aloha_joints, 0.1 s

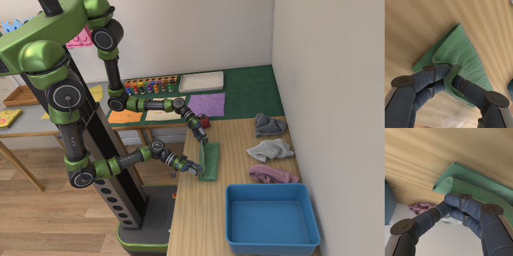R joints -37 -23 103 -71 -63 -45, 443 -118 65, 69 15 -71, -45 85 -27, 0, tips 0 -5 143, 12 3 144, -12 7 145. L joints 0 -19 103 68 -46 101, 450 97 61, 35 -36 -86, 61 -62 50, 0, tips 0 7 143, 12 -7 145, -12 -8 145. Torso joints 718. Base. Camera 651 -893 1062, -18 73 -66, 98 9 -17
[-0.002, -0.336, 1.797, 1.195, -0.802, 1.755, 0.00, 0.000, 0.007, 0.143, 0.012, -0.007, 0.145, -0.012, -0.008, 0.145, -0.640, -0.401, 1.797, -1.234, -1.097, -0.779, 0.00, 0.000, -0.005, 0.143, 0.012, 0.003, 0.144, -0.012, 0.007, 0.145, 0.718, 0.000, 0.000, 0.000]

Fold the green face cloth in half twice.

[-0.002, -0.346, 1.764, 1.234, -0.789, 1.699, 0.00, 0.000, -0.003, 0.138, 0.012, 0.001, 0.142, -0.012, 0.002, 0.141, -0.659, -0.402, 1.749, -1.256, -1.099, -0.720, 0.00, 0.000, 0.005, 0.138, 0.012, -0.002, 0.141, -0.012, -0.002, 0.141, 0.718, 0.000, 0.000, 0.001]
